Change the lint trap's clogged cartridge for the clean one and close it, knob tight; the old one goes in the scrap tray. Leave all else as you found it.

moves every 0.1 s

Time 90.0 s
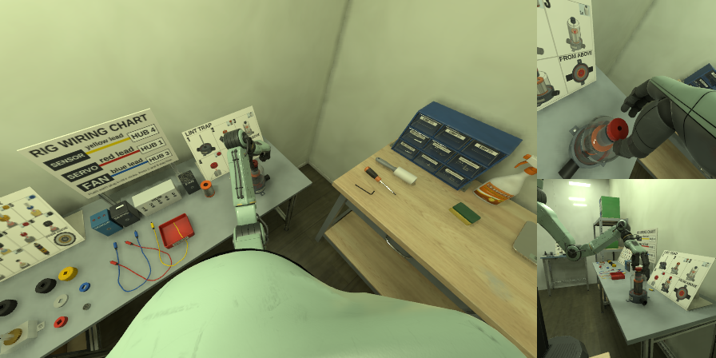C553 R486665409500600500566500575056t516516649i531591650m508591650r487549579e484644307

R512500500500506499500t501509499
R512499502500506500500t502509500
R511499504500506500500t504508500
R509499505500506500500t505507500
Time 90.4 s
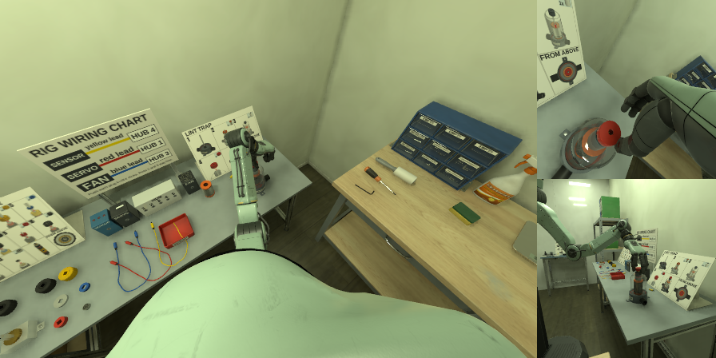C553 R491665409500600500572500569051t515521648i531591650m508591650r487549579e485644308

R508499506500507500500t506506500
R506499507500507500500
R504499508500507500500t507503500
R503499509500507500500
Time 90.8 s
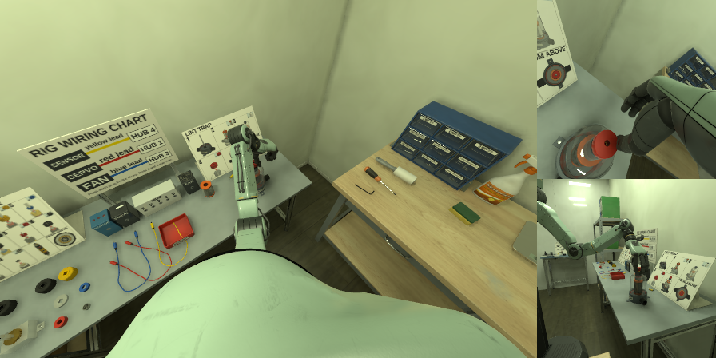C553 R494664412500600500579500562047t516525648i531591650m508591650r487549579e485641311

R501499509500507500500t507499500
R499500509500507500500t508497500
R496500509500507500500t507495501
R494500507500507500500t506493501
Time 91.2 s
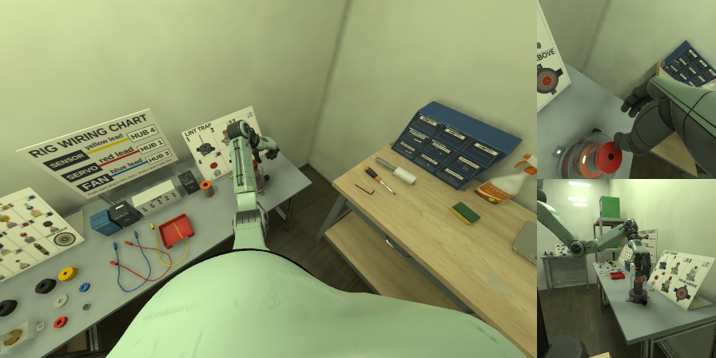C553 R494664415500600500585500553045t521528648i531591650m508591650r487549579e484638315

R492500506500506500500t505491501
R491501504500506499500t503489501
R490501502500507499500t501488501
R490501501500507500500t499488501
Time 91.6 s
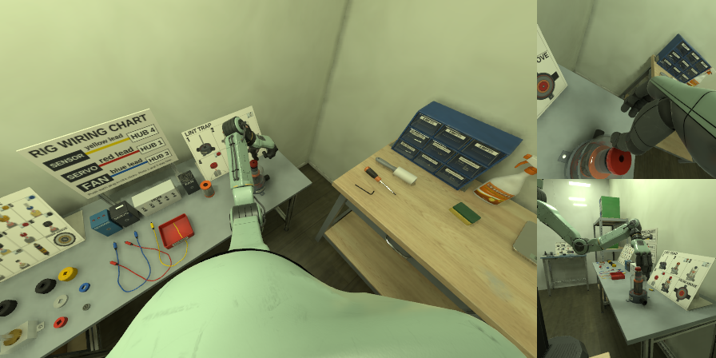C553 R491664416500600500590500544048t526525648i531591650m508591650r487549579e481634319

R490501499500506500500t497487501
R490500497500506500500t495488500
R490500494500506500500t493490500
R491500493500506500500t492493500
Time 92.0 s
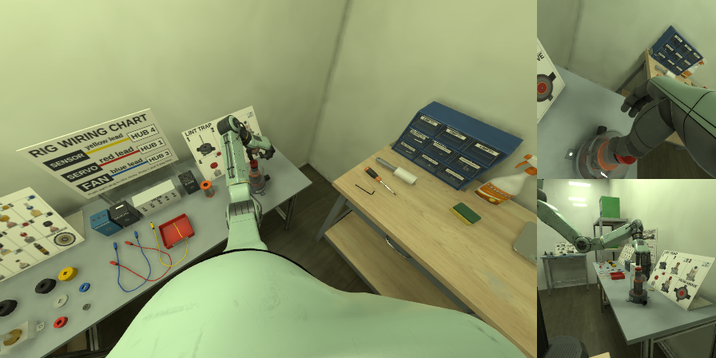C553 R488664415500600500594500535058t525515649i531591650m508591650r487549579e479632320

R492499492500506500500t492496500
R494499491500506500500t492499500
R496500490500506500500t492501499
R497500489499505500500t493503499
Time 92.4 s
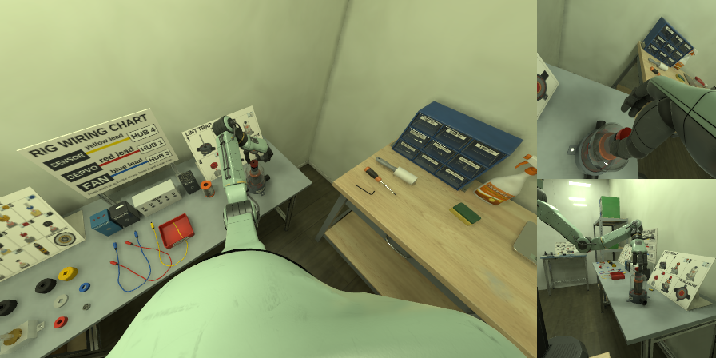C553 R485664412500600501597500525060t520512649i531591650m508591650r487549579e477632320

R498499489499505500500t494505499
R500499489500506500500t495507499
R502499492500504500500t497508500
R502500497t498508500
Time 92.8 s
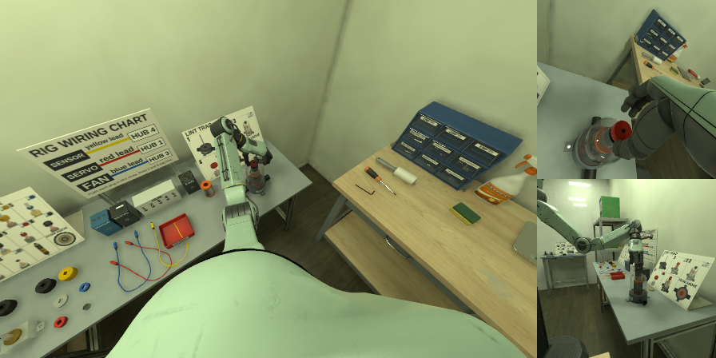C553 R485664408500600501598500519058t516514649i531591650m508591650r487549579e477633319

Rt499509500
Rt500510500
R502500500t501505500i499499500m500499500
R499500500t503502500i499495500m500496500
R495500499t503501500i500492500m500492500
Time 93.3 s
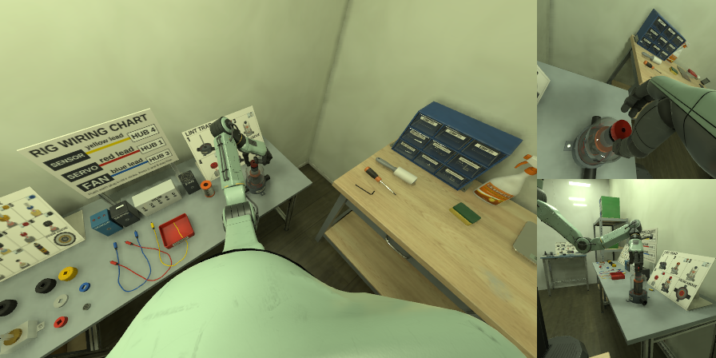C553 R484664408500600500598500519055t517516649i531590650m508590650r487549579e476633319

R493500499i500490500m500490500
R493500499t501504500i500500499m499500500
R494500499t501512499i500498499m500499499r500500499
R496500499500499500500t500503500i500498500m500498500r500500501
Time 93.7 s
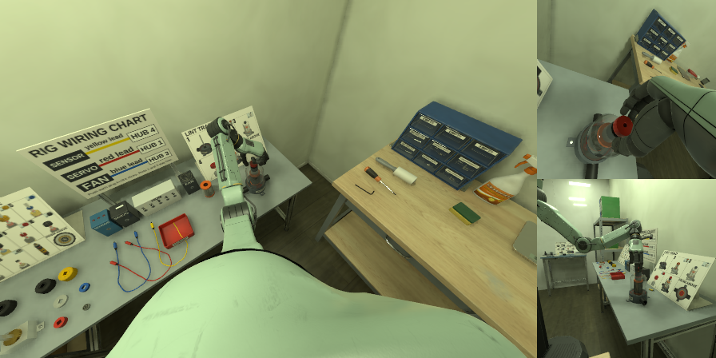C553 R482664407500600500598500519045t520521649i531584649m508585650r487549579e475633319

R499500500500498500500t500503500i500498501
R500500500500497500500t500503500i500497500m500496500r500500501
R500500500500485500500t500508500i500497500m500497500
R500500500500469500500t500506500m500499500
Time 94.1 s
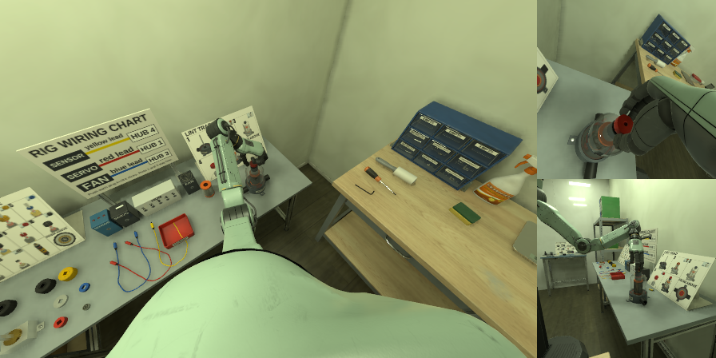C553 R481664407500600500595500530035t520526649i531580650m508581650r487548580e475635316

R500500499500461500500t500505500m500501500
R500499499500459500500t500506499i500498500m500497499r500500499
R501500500500458501500t500514496i499494498m500492497r500500496
R501500500501459501500t501521494i498489496m499489496
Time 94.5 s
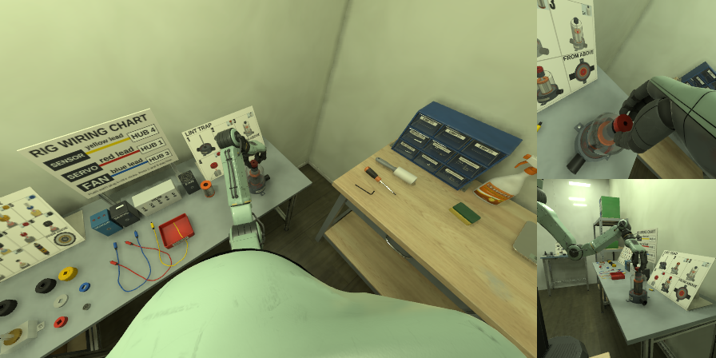C553 R481664408500600499561501579031t520529649i531580650m508579649r487549579e482645306

R500500500501460501500i498489497r500500496
R500499500500461500500t500520495i499488497m500491497r500500497
R500499500500461501500r500500497
R500499500500461501500r500500497
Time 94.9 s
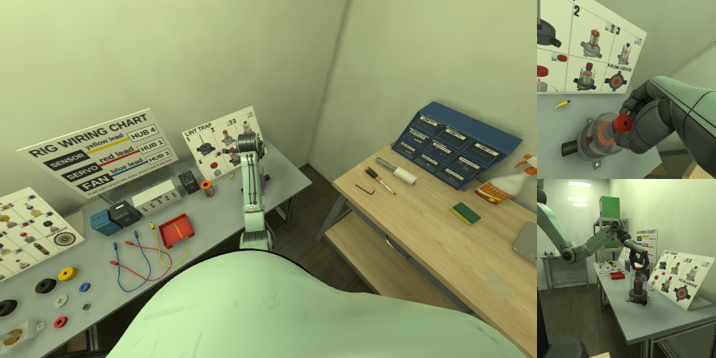C553 R481664407501600499513500599030t520530648i531580650m508578649r487549574e490648302

R500499500500461501500r500501497
R500499500500461501500
R500500499500461501500r500501497
R500500499500460501500
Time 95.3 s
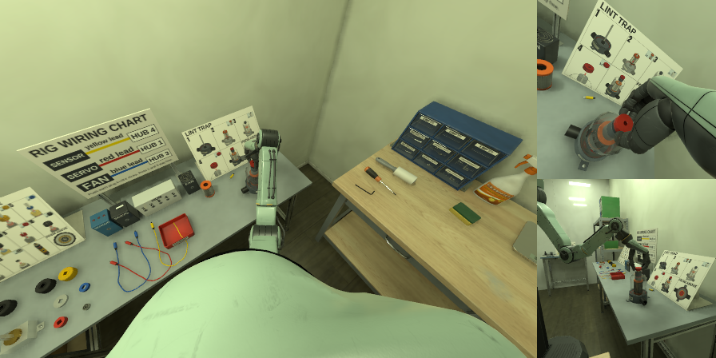C553 R481664407501600500455500589030t520530648i531579650m508579649r487550571e497645307

R501499499499459501500r500501497
R501499500499458501500
R501500500499459501500
R501499500499461501500
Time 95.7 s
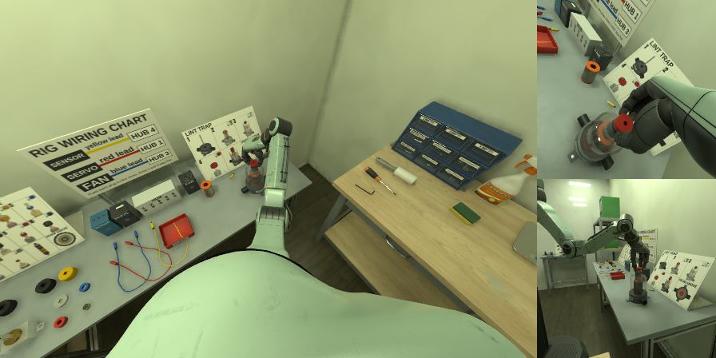C553 R481664408501600501408500539030t519530648i531579650m509579649r487551568e502634319

R500499499499462501500t502520495r500501499
R500499500499465500500
R501499500499468500500
R501499499499471500500
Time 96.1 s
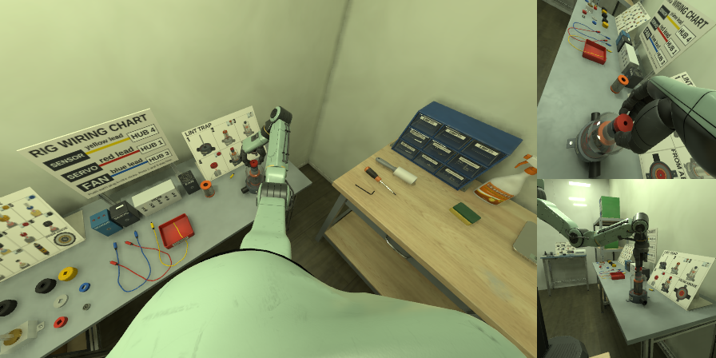C553 R481664407500600500401500486030t519530648i531579650m509579649r487552567e503619332

R501497500500475500500
R501496500500481500500
R501497500500490499500
R500498500500497499500
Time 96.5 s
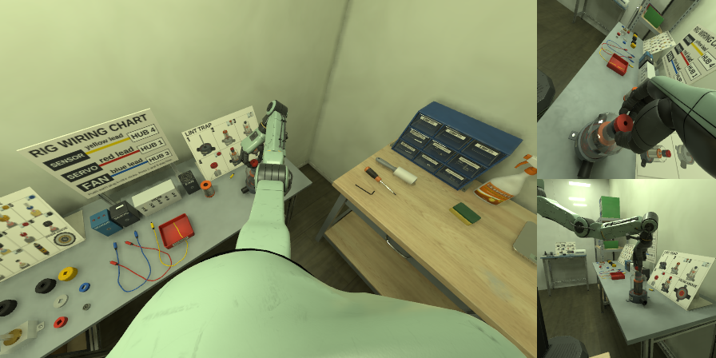C553 R481663407499600500409500459030t519530648i531579650m509579649r487552567e501608339

hold
Rt503517496i498490497m499492497
R501498500500502500500t503513497i498491498m499493498
R501490500500509500500
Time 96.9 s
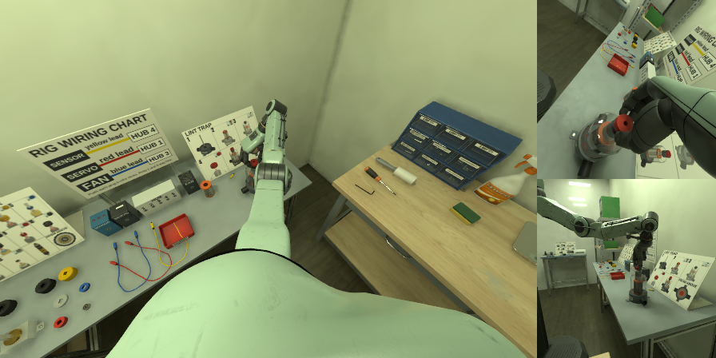C553 R481662407500600500409500459030t520530648i531579650m508578649r487552567e501608339

R500482500500517500500m500494498
R503482499500523500500t501515497m500494498
R509489498500528500500t501517496i499490497m500493498
R515499498500531501500t501520495i498488496m500492497
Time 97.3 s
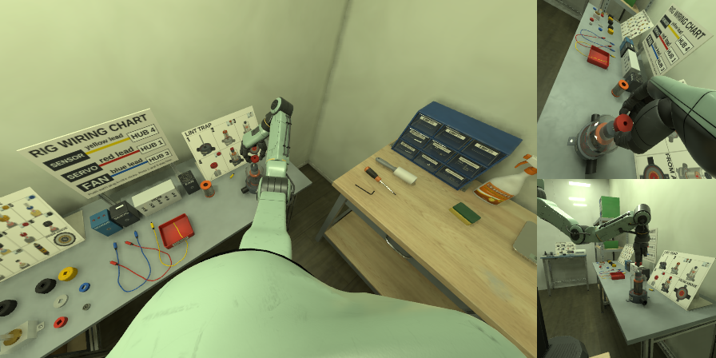C553 R483656407501600501400501491030t520530648i531579650m508578649r487552567e504619332

R518507498500532501500t502521495m500491497
R520510498500532501500t502521495
R521511498500532500500
R521512498500532500500
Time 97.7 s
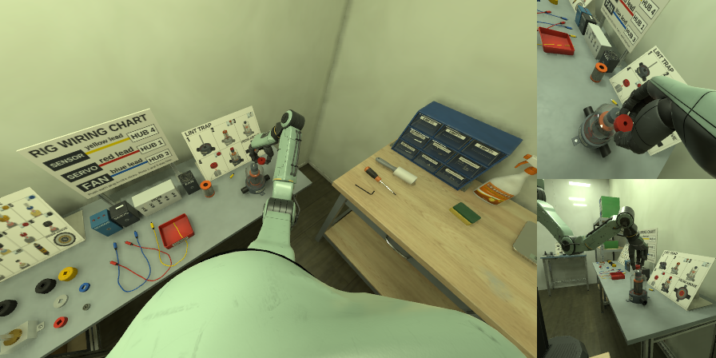C553 R492659407500600500408500540030t520530648i530579650m508578649r487552567e507633320

R520511498500531500500
R520511499500531500500
R520512499500531500500
R519513498500531499500
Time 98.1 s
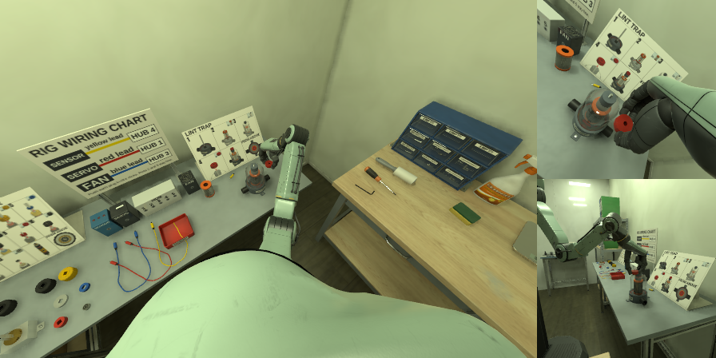C553 R501664406499600500437500578030t520530648i530579650m508578649r487552567e508642309

R518513498500532499500
R516513499500532499500
R514514499500531499500
R513516499500531499500
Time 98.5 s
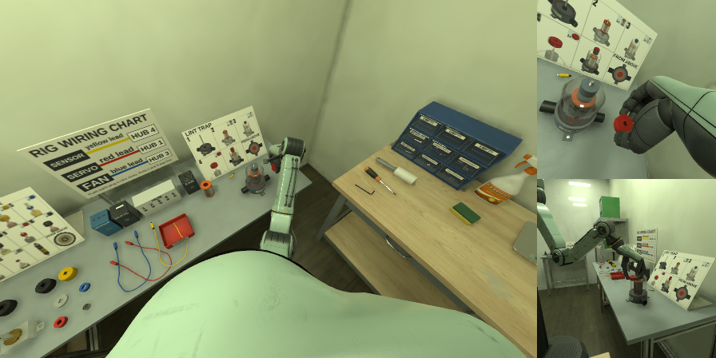C553 R507669406499600500475500597030t520530648i530579650m508578649r487552567e505648300

R513518499500530499500
R513527499500523499500
R514541499
R513551499500502499500
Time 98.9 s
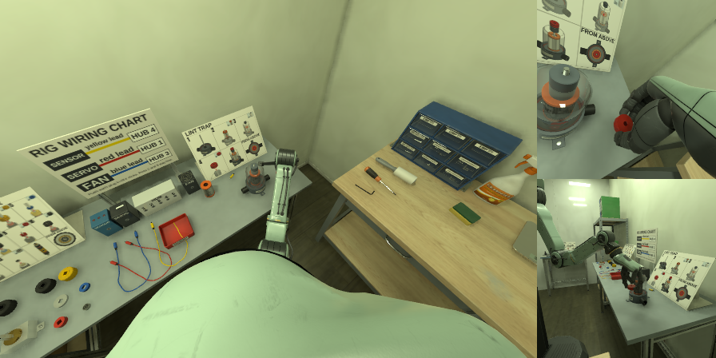C553 R514679405499600500514500599030t520530648i530579650m508578649r487552567e502652294

R507556499
R502551499
R499540499
R499528500
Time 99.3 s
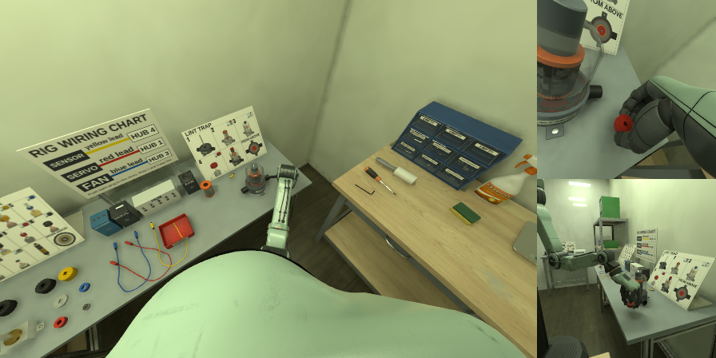C553 R516703405499600500514501599030t520530648i530579650m508578649r487552567e502654290

R499518500
R500510499
Rt501518496i499490498m500493498
Rt500514497i499492498m500495498
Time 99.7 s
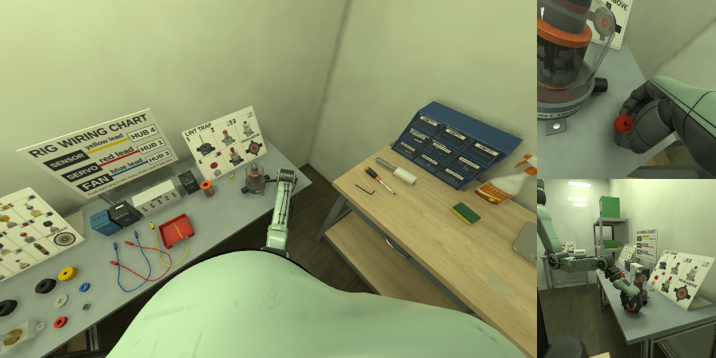C553 R516708405500600500514500599030t520530648i530579650m508578649r487552567e502654290

R499500500
hold
hold
Rt501511498i499494499m500496499
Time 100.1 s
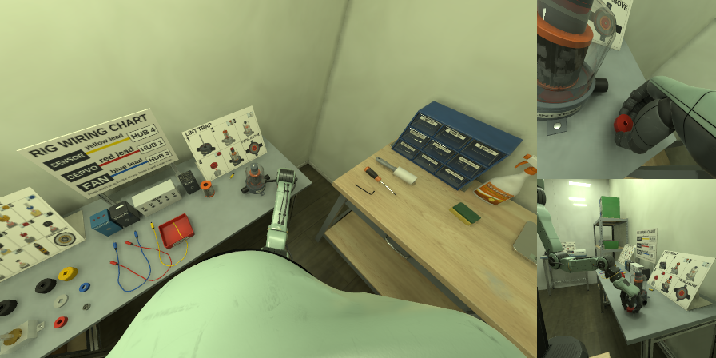C553 R516708405500600500514500599030t519529648i530579650m508578649r487552567e502654290

R500500500500499500500t500504500i500498500m500499500
Rt500499500i500501500m500501500
hold
Ri500501500m500501500
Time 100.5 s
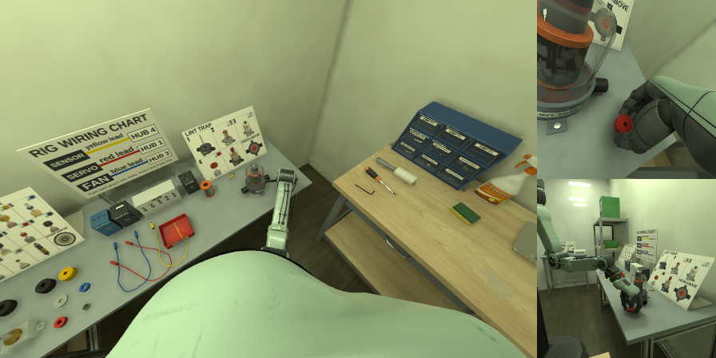C553 R516708405500600500513500599034t519528649i531581650m508580650r487552567e502654290

R500500500t500499500i500501500m500501500
R500496500t500497500i500503500m500503500
R500491500500501500500t500493500i500507500m500509500r500499504
R500482500t500491500i500510500m500511500r500498506
